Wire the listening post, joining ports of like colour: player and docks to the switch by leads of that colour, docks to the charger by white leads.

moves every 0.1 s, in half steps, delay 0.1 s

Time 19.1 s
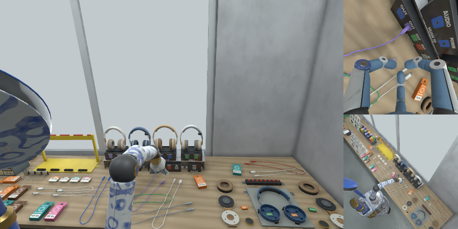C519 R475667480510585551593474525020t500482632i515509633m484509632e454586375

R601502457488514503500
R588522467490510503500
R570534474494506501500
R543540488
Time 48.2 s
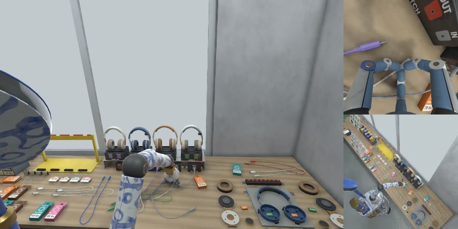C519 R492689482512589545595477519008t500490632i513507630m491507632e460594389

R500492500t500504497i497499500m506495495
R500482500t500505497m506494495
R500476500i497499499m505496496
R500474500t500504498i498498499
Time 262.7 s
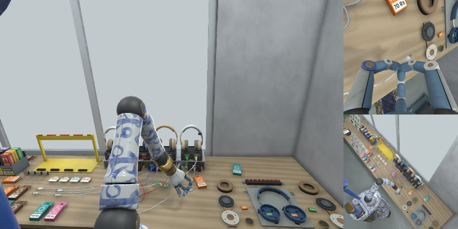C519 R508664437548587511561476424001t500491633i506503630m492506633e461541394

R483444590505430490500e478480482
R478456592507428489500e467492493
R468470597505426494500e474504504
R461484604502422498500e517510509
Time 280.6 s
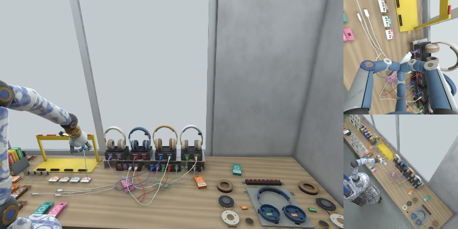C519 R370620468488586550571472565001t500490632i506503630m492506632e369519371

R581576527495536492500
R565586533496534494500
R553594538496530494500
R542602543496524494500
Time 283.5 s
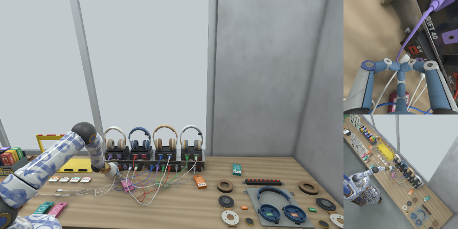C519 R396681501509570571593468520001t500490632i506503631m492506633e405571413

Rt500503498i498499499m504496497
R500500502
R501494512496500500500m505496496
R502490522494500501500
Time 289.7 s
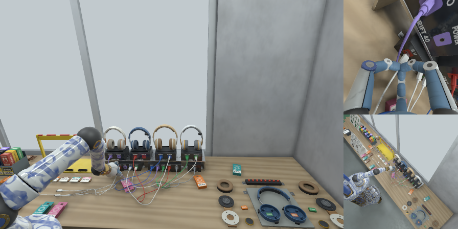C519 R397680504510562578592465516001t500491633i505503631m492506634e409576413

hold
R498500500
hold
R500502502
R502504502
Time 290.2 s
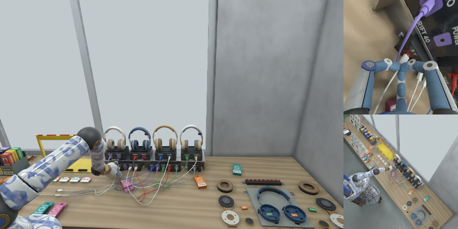C519 R396680504510562578592465516001t500491633i505503631m492506634e409576413

R502504504
R500500504
R501498506
R501498506
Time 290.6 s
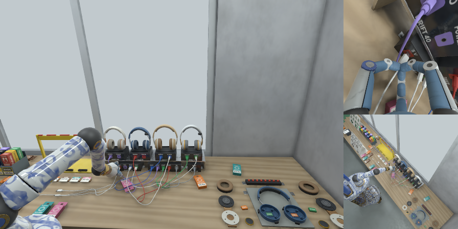C519 R397680505510562578592465516001t500491633i505503631m492506634e409577413

hold
Rt500505497i496498497m507494494
hold
Rt500507495i494496495m509493492
R501496506t500512491i488493489m516489485
R501494508t500516487i482490482m521486478
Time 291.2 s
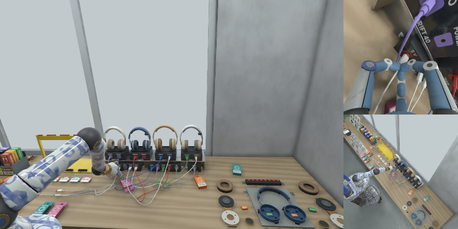C519 R397680505510562578592465516001t500491633i505503631m492506634e409577413

R501494510
R501498514t500516487
R501500516
R502500518
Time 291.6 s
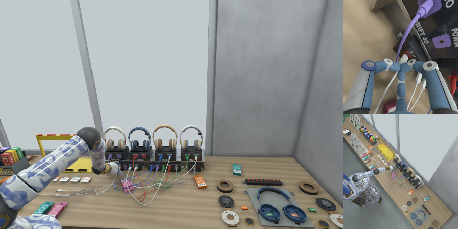C519 R397680506510562578592465516000t500491632i505503631m492507633e408577414

R502500518
R501500516
hold
hold
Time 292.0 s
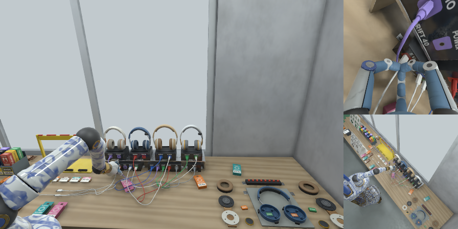C519 R396680507510562578592465516000t500491632i505503630m492506633e408577414

R503498510
R502496506
R502496500
R504496496
hold
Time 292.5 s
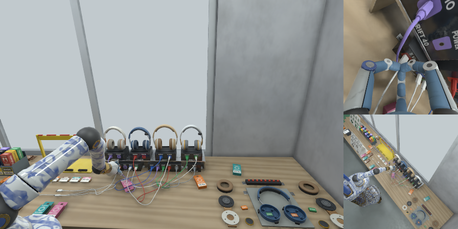C519 R396680507510562578592465516000t500491632i505503631m492506634e408577414

hold
hold
R499488488t500515488i484490484m520486480
R494474478t500506493i493496492m510492488
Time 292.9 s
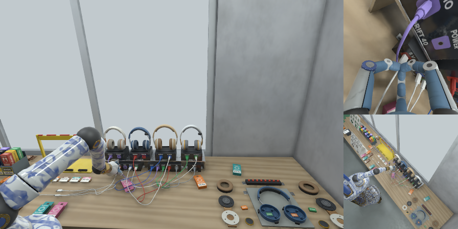C519 R397680507510562578592465516000t500491633i505503631m492507634e408576414

R483452465498498500500t500495498i505503499m497499496
R470434456494494501500t500489502i510507502m490505501
R456424454480482500500i510507503m490505502
R444420453466470501500
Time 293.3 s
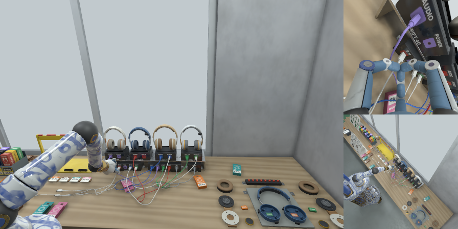C519 R394671500509563577592465518006t500487631i509505630m491505630e408566410

R436426457460462499500m497502501
R437436463458460498500t500499500
R433446469457460494500
R432452474457460492500
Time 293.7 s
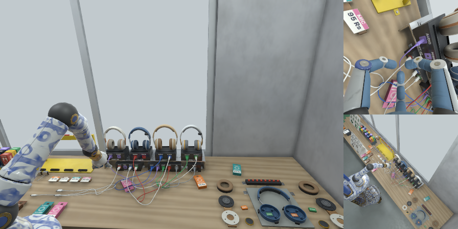C519 R379656490492582556581473551020t500482633i516509633m484509632e386542403

R432462476457460488500
R432470478458460483500
R430478478464460481500
R426484476473456484500
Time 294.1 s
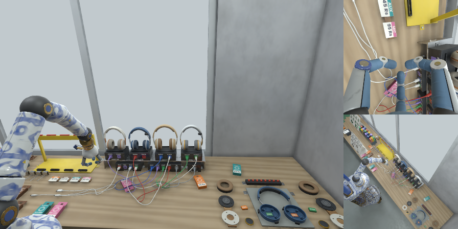C519 R367650484487594531564484575020t500482633i516509633m484509632e370540404

R415490471487448493500
R407498468502440504500
R401506466509436511500
R399512466509436515500
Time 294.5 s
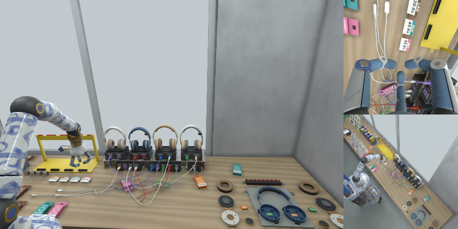C519 R349649478485597517531488594021t500482633i516509633m484509632e364539403

R395522467507436517500
R393530467507438517500
R391538467505440518500
R389548465503440518500
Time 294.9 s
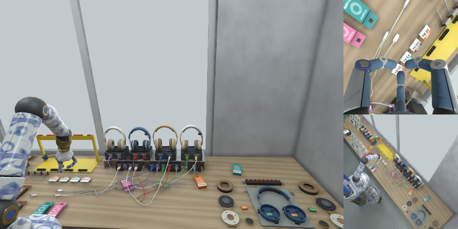C519 R327652471468594513488483598021t500482633i516509633m484509632e367541405

R395556465501448516500
R399564466499458514500
R415564471499474508500
R432562476
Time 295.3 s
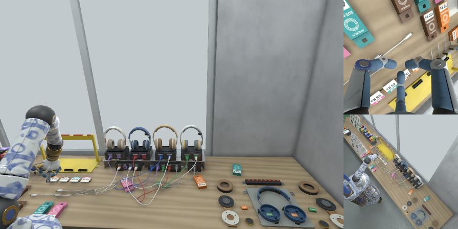C519 R305663464456590500455478587021t500482633i516509633m484509632e365553414

R452552484
R469542489
R486524495
hold
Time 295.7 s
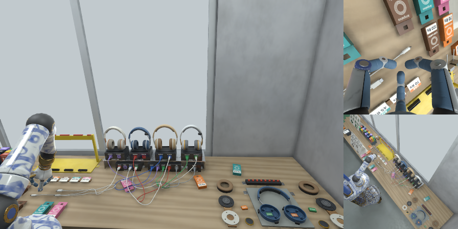C519 R294674460455589497451478585021t500482633i516509633m484509632e359562419

R500500500
hold
R498502500
R484518501
R468536501502502500500
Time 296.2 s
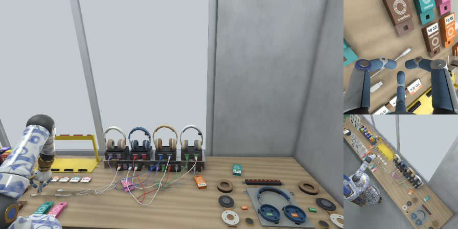C519 R293676460455589498452478585021t500482633i516509633m484509632e358563419

R460550499502504500500
R464552501
R476546500
R488536499
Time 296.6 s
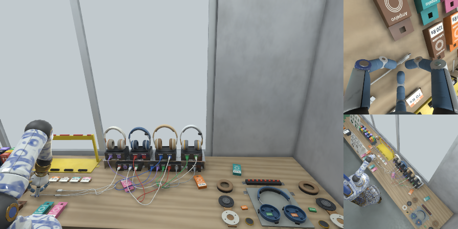C519 R286685460455589499453478585021t500482633i516509633m484509632e352571422

R496520498
hold
R498512500
Rm498499502
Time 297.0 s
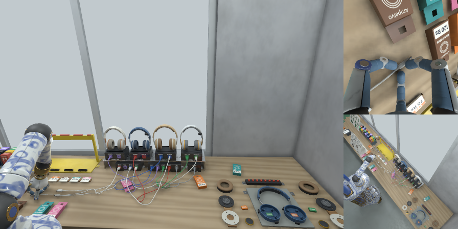C519 R284688460455589499453477586019t500483631i516510632m486510631e351574422

Rt500501502i498499501m500498502
Rt500503502i496498501m502497502
hold
Rt500503501i496498501m503498501
Rt500498501m503498501
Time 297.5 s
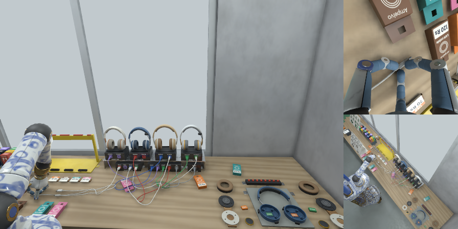C519 R284688461455589499453477585015t500486632i516509632m488507632e351574422

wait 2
Ri496498501
hold
Ri498500501
Rt500501500i497499499m503498498
Rt500504498i493497496m507496495
Rt500506497i491495495m509494493
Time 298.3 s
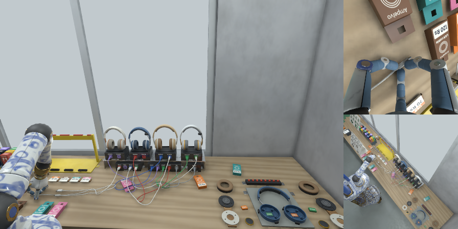C519 R284688461454589499454477585012t500485631i515508632m492505632e351574422

R500502498t500505498
R500492500i496498500
R500482500t500505498i499500502m507494494
R500476500t500503499m505496496
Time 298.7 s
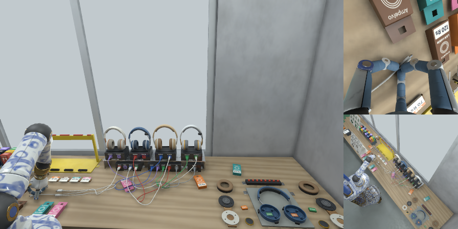C519 R284688460455589499453477586004t500487631i508504627m494505631e351573422

R500474500i499500501
R500472500t500503499i498499500
R500466500m506495496
R500466500
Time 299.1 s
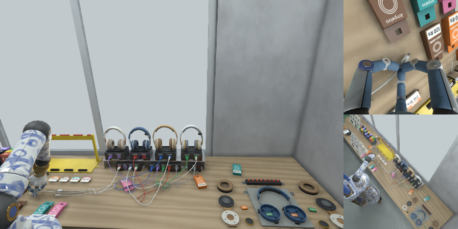C519 R284682460455589499453477585003t500488631i508505629m494505632e351568420

R500478500
R500492500
Rt500504498m506495495
hold
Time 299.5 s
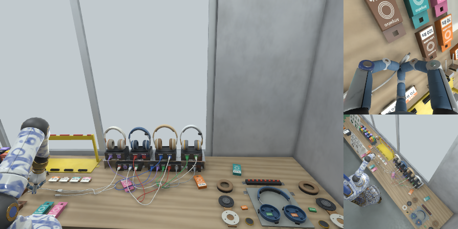C519 R284678460455589499453477585003t500488631i508504629m494505633e352566420

R500496500
R504478502
R510454501500502502500i499500500m505495496
R522428500500506502500t500503499
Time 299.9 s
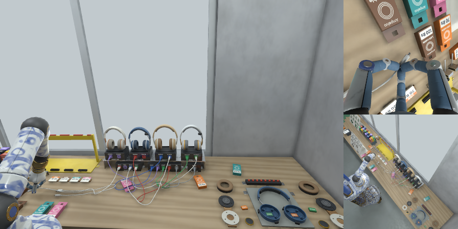C519 R284675461455589499453477585003t500488632i508504629m494505633e353562418

R534410501500510502500m505496496
R546400502498516502500
R556400501498522504500t500504498i498499500m506495495
R564404501500528504500i497499499m507494494
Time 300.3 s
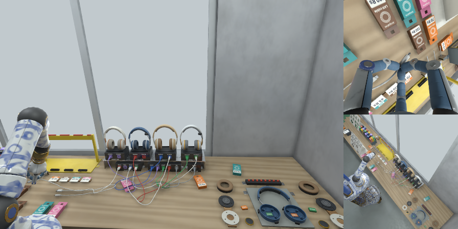C519 R291659461454589503460476589003t500488632i508505630m494505633e358551412

R570408500501532506500t500505497
R576414500501536506500
R582418501501538506500
R588424501501540506500
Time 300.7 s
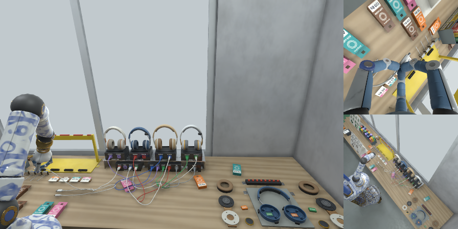C519 R305640461452587514482474595002t500489632i508504630m494505633e368535399

R592430498501542508500
R598438498503544508500
R600444500502544506500
R602452499504544506500
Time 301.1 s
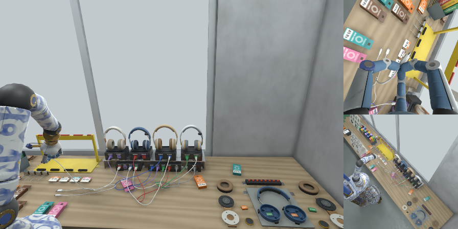C519 R325626461455584530512473595002t500489632i508504630m494505633e375524382

R606458499504546506500
R610466499504546504500
R612472501504546504500
R613482503504546504500
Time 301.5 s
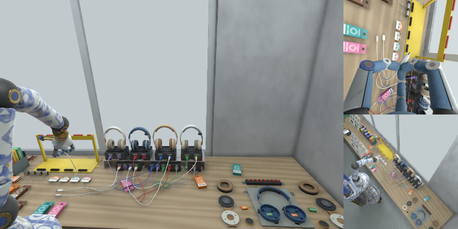C519 R347617461464581546543471585002t500489632i508504630m494505633e376518368

R613490503506546503500
R613498505506544501500
R611504507506542499500
R611512511504542500500t500504498m507494495
